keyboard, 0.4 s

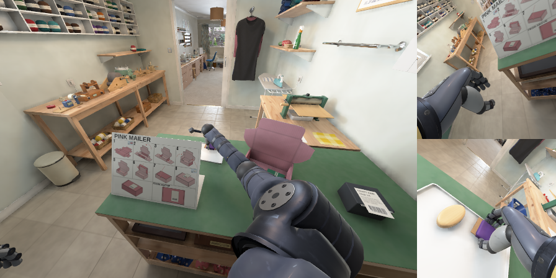R 5 589 732, 0 100 2, 21 -2 98, 49, tips 16 23 124, 21 85 125, 4 87 125, -13 83 122, -27 83 109. L -458 432 70, -3 99 13, 24 14 -96, 33, tips 15 -23 125, 21 -71 125, 4 -71 125, -13 -71 121, -27 -74 109. Base. Head -48 36. Camera 613, 0 59 81, 100 0 0

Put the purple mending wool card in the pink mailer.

R> a1 r25 s1 x16 middle 0 2 0
